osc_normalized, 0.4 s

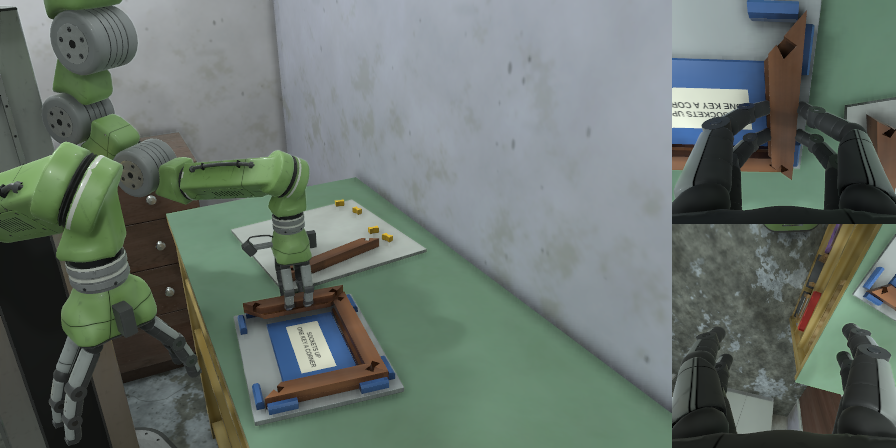R 632 -65 205, 0 0 -100, 0 100 0, 126, tips 18 -74 147, 18 74 147, -18 74 147, -18 -74 147. L 415 350 48, 0 -1 -100, -88 47 0, 24, tips 18 20 146, 18 -20 146, -18 -20 146, -18 20 146. Base. Camera 1204 -241 653, -68 61 -42, 69 73 -5

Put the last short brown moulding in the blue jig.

[0.000, 0.000, 0.000, 0.000, 0.000, 0.000, -1.00, 0.000, 0.000, 0.000, 0.000, 0.000, 0.000, 0.000, 0.000, 0.000, 0.000, 0.000, 0.000, -0.002, 0.001, -0.068, 0.000, 0.000, 0.000, 0.86, 0.000, 0.000, 0.000, 0.000, 0.000, 0.000, 0.000, 0.000, 0.000, 0.000, 0.000, 0.000, 0.000, 0.000, 0.000]
